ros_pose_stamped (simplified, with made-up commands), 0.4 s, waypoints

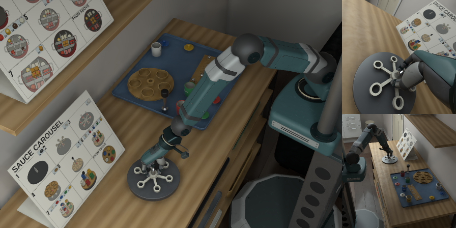R 399 533 39, -6 5 -100, 64 77 0, 14, tips 14 26 124, 15 65 125, 7 45 63. Base. Camera -294 1330 1473, 42 -55 -73, -79 -61 0
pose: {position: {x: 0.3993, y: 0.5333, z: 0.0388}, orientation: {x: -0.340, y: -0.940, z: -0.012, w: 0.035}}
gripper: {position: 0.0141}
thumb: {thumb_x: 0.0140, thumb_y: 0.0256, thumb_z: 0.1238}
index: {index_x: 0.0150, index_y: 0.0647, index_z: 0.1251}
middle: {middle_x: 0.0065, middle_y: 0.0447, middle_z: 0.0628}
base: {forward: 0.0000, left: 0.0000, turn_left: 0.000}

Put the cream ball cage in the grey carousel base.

pose: {position: {x: 0.3993, y: 0.5335, z: 0.0341}, orientation: {x: -0.340, y: -0.940, z: -0.012, w: 0.035}}
gripper: {position: 0.0003}
thumb: {thumb_x: 0.0159, thumb_y: 0.0345, thumb_z: 0.1220}
index: {index_x: 0.0160, index_y: 0.0577, index_z: 0.1230}
middle: {middle_x: 0.0065, middle_y: 0.0447, middle_z: 0.0627}
base: {forward: 0.0003, left: 0.0000, turn_left: 0.000}
